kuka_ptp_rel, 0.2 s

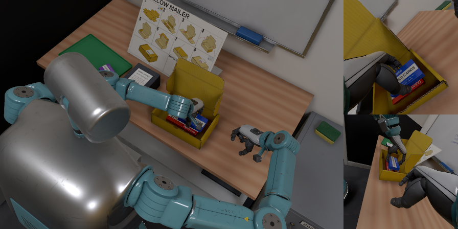R joints 60 65 -52 88 114 -68 -46, 497 -311 880, -15 21 -97, 52 85 11, 28, tips 15 17 124, 15 77 125, 7 43 74. L joints 74 -7 -79 80 24 -93 80, 521 -108 846, 0 0 -100, -100 -3 0, 53, tips 14 -12 124, 22 -80 125, 4 -81 125. Torso joints 243. Base. Camera -170 -417 1991, 48 28 -83, 56 -82 4

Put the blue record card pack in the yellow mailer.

R: PTP_REL {A1 -0.11, A2 -0.04, A3 -0.04, A4 -0.06, A5 -0.01, A6 0.08, A7 -0.09}
R: GRIP(27.9)
L: PTP_REL {A1 0.95, A2 0.36, A3 -4.32, A4 -2.00, A5 1.93, A6 3.78, A7 2.79}
L: GRIP(38.5)
L: SET_thumb({thumb_x 1.8, thumb_y 0.0, thumb_z -0.1})
SET_torso({t1 0.9})
